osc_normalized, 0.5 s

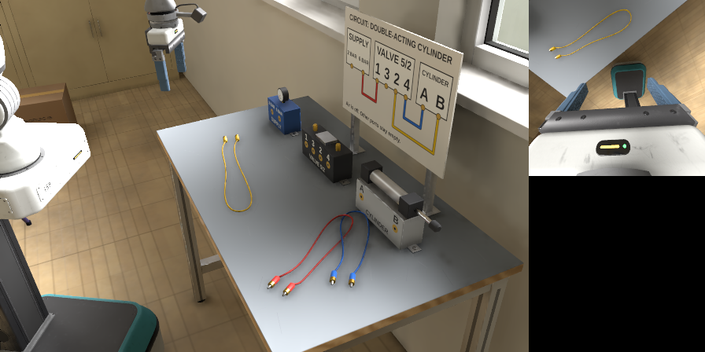R 481 121 339, 0 0 -100, -1 -100 0, 110. Base. Camera 912 -945 765, -18 82 -54, 98 17 -6

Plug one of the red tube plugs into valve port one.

[0.002, -0.001, -0.001, 0.000, 0.000, 0.000, -1.00, 0.099, 0.009, -0.422]
